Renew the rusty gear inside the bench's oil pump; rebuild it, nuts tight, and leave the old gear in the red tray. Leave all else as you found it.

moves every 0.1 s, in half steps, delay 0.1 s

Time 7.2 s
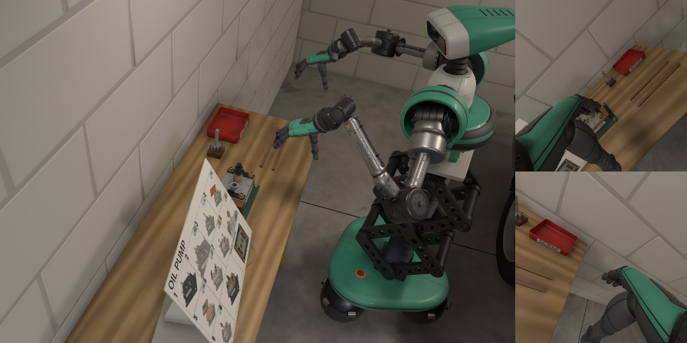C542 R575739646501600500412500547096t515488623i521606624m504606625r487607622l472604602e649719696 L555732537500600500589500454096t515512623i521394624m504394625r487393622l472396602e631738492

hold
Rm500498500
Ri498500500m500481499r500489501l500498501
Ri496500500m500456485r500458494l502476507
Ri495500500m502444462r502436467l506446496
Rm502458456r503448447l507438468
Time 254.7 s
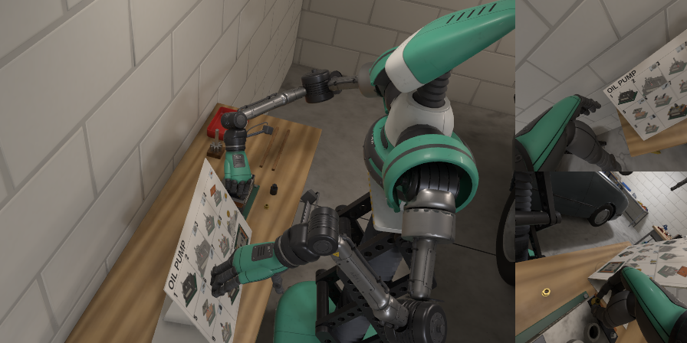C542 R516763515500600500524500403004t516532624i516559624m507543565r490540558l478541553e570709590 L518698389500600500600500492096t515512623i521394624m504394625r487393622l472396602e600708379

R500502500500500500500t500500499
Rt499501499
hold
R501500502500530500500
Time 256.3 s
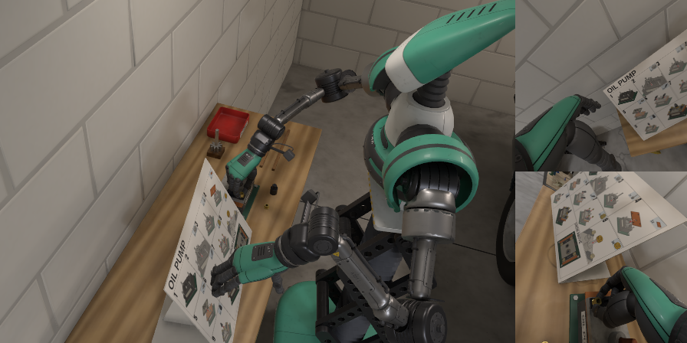C542 R516763516500600500428500430001t515534623i516557624m506543569r490540561l479539555e584713600 L518698389500600500600500492096t515512623i521394624m504394625r487393622l472396602e600708379

R501502497500396500500t502518494i503485494m500500497r500501497l500500498
R501502497500394500500m500500497l500501498
R501502497499396498500t501516495i502486495l500500498
R501500497499422498500t500507498i500494498m500501500l501500500
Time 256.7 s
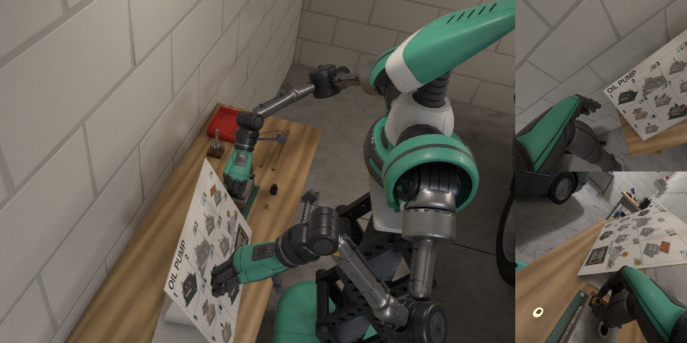C542 R516763516500600501489501401001t515535624i517557624m506544565r491541558l479540553e576708597 L518698389500600500600500492096t515512623i521394624m504394625r487393622l472396602e600708379

R502500499499462498500t500499500i499500500m500500502r500499501l500499501
R502502499500490500500i500501500
Rt500499500i500502500l500500501
R500502500500530500500
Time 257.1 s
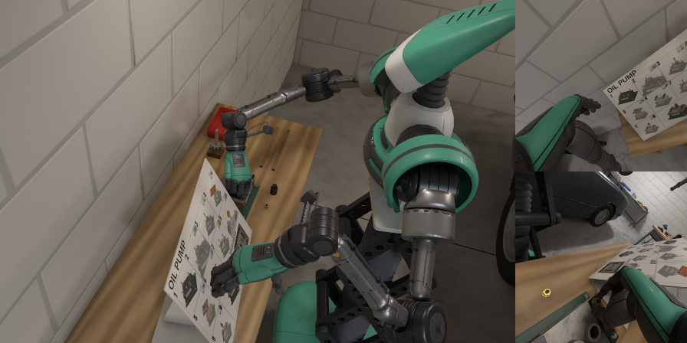C542 R516763515500600500524500403003t515533624i516558624m507544566r491540558l478540553e570708591 L518698389500600500600500492096t515512623i521394624m504394625r487393622l472396602e600708379

R498502501502574499500
R498502504502602499500t500501499
R502500503500608500500e554512543
R504498502498606501500e551530524
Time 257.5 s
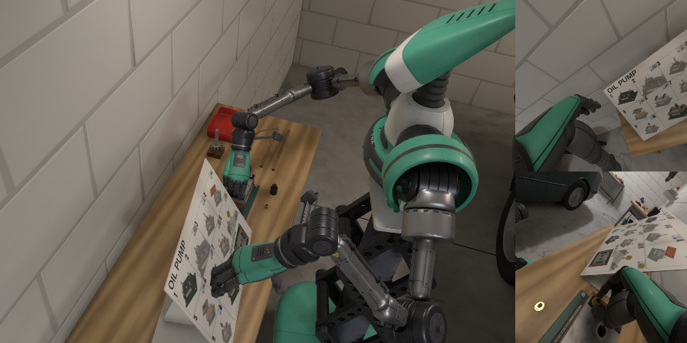C542 R516763516501600502482502402005t515532624i516560624m506544566r491540559l479540553e576709597 L518698389500600500600500492096t515512623i521394624m504394625r487393622l472396602e600708379

R501498502499606503500
R498498501499584503500t501504499i500497499m500500507r499500507l500499506
R498496501499546503500t501508498i501493498m500500505r499500504l500500504
R498500501t500505499i500497499m500500503l500500502
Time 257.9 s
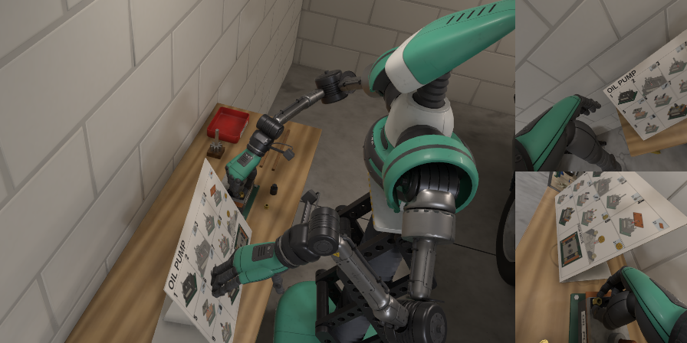C542 R516763516500600500424500435004t515532623i516560624m507544567r490540560l479540555e585715600 L518698389500600500600500492096t515512623i521394624m504394625r487393622l472396602e600708379

R498500501500500500500t500505499i500497499m500500499r500501499l500501498
R500500500502474499500t500506499i500496499m500500498r500501498
R499500498502436499500t501507499i501495499m500500497r500501498l501501498
R499502498500406500500t501508498i501493498r500501498
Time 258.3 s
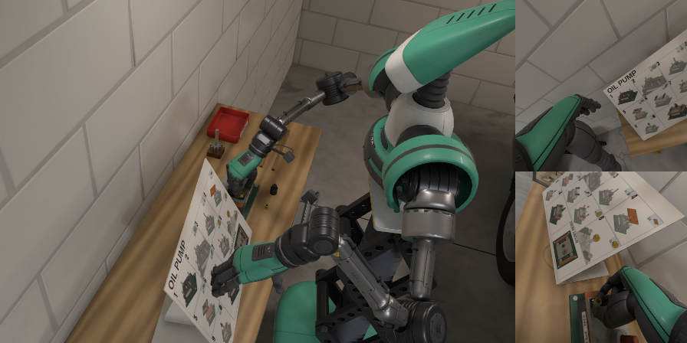C542 R516762516500600500423500436002t515534623i516558624m507544570r490541562l478540556e585715600 L518698389500600500600500492096t515512623i521394624m504394625r487393622l472396602e600708379

R499502498498396501500t501510497i501491497m500500498l501500498
R499502498500392500500t501511497i502490497m500500498r500500498
R501502497499390498500t500512496i502489496r500500498
R501500497499408498500t500507498i501494498r500500499
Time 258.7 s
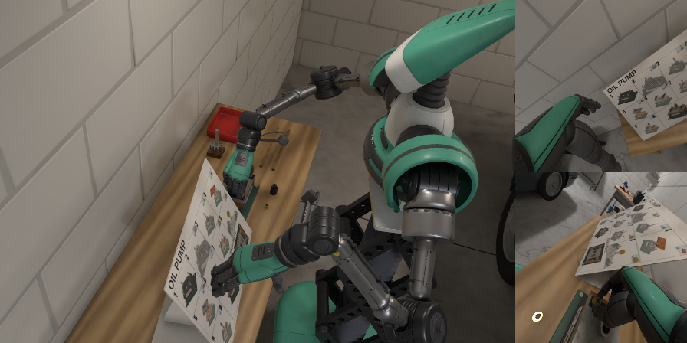C542 R516763516500600501482501402001t516534623i516558624m507544567r490542560l479540554e577709597 L518698389500600500600500492096t515512623i521394624m504394625r487393622l472396602e600708379

R501500497499448498500t500501500i500499500m500500501r500500501l500500501
R502502499500480500500t500499500i500501500
Rt499499500
R502502499500518500500
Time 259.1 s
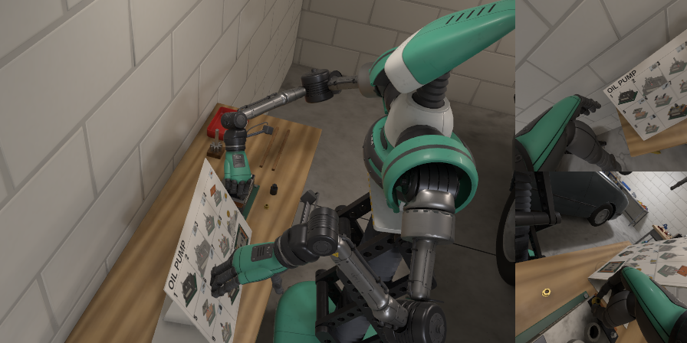C542 R516763515500600500524500403003t517533624i516558624m507544567r490541560l479540554e570709590 L518698389500600500600500492096t515512623i521394624m504394625r487393622l472396602e600708379

R500502500502562499500
R499502503500596500500i499501500
R501500504500608500500
R502498503498608501500t501502499e554524527
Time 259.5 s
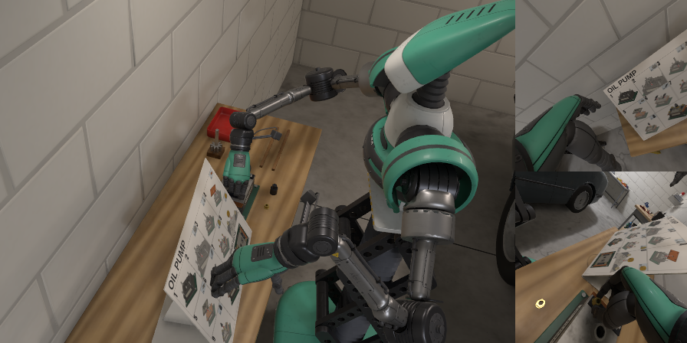C542 R516763515500600501488502401005t515532624i516559624m507544568r490541560l479540555e576710596 L518698389500600500600500492096t515512623i521394624m504394625r487393622l472396602e600708379

R501498502498608501500
R500498500498594501500t500504499i500499500m499500506r500499505l500499505
R498498501499556503500t500511497i501491497m500500504r500499503l500499503
Rt501514496i502488496m499500500r500500499l501500500
